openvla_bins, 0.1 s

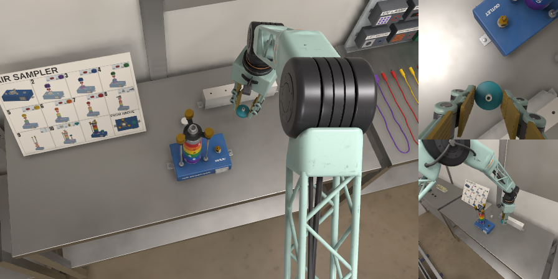R 117 -107 1328, -8 45 89, -86 -48 16, 44. Base. Camera 2151, 5 -42 -91

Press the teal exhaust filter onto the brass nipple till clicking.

117 142 121 128 128 128 43 128 128 128
